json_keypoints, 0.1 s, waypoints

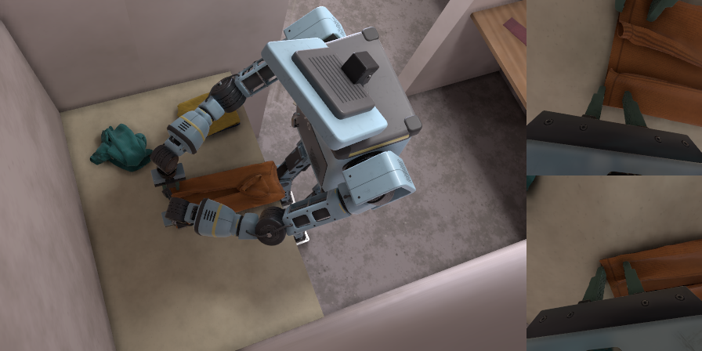R 549 -67 22, 1 16 -99, -100 1 -1, 32. L 550 59 20, -1 -13 -99, -100 0 1, 32. Base. Camera 571 532 1670, -21 -31 -93, -94 31 11
{"right": {"points": [548.3, -85.8, 140.1, 575.2, -67.4, 21.7, 523.2, -66.8, 21.4]}, "left": {"points": [550.4, 75.1, 138.7, 523.9, 58.9, 19.9, 575.8, 59.1, 19.7]}, "base": [0.0, 0.0, 0.000]}

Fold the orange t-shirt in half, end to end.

{"right": {"points": [548.4, -85.8, 134.2, 575.3, -67.4, 15.8, 523.3, -66.8, 15.5]}, "left": {"points": [549.9, 75.0, 134.7, 524.0, 59.0, 15.8, 575.8, 59.0, 15.8]}, "base": [-0.1, 0.1, 0.000]}
